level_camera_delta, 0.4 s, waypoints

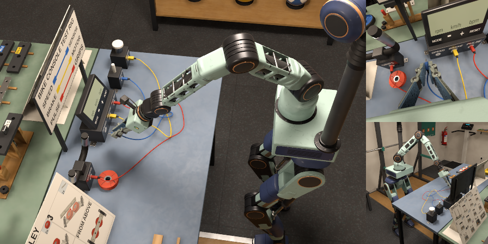R -306 1411 978, -65 75 11, 15 -2 99, 11. Base. Camera 1523, -3 81 58, 100 4 0

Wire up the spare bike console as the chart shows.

R497530529499500500489 B500500500
